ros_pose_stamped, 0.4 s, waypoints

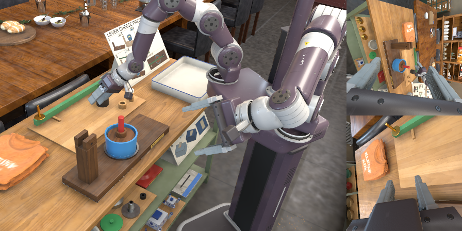R 522 -379 179, 62 -26 -74, -76 -43 -49, 44. L 500 222 453, 44 -68 -59, 1 -65 76, 94. Base. Camera 914 716 947, -47 -67 -58, -85 52 9
right_pose: {position: {x: 0.5219, y: -0.3792, z: 0.1790}, orientation: {x: -0.769, y: 0.528, z: -0.352, w: 0.075}}
right_gripper: {position: 0.0441}
left_pose: {position: {x: 0.4996, y: 0.2223, z: 0.4535}, orientation: {x: 0.885, y: 0.097, z: 0.206, w: 0.405}}
left_gripper: {position: 0.0940}
base: {forward: 0.0000, left: 0.0000, turn_left: 0.000}

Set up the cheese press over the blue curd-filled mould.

right_pose: {position: {x: 0.5280, y: -0.4650, z: 0.1490}, orientation: {x: -0.591, y: 0.747, z: -0.285, w: 0.108}}
right_gripper: {position: 0.0470}
left_pose: {position: {x: 0.5000, y: 0.2221, z: 0.4530}, orientation: {x: 0.885, y: 0.098, z: 0.203, w: 0.407}}
base: {forward: 0.0002, left: 0.0001, turn_left: 0.001}
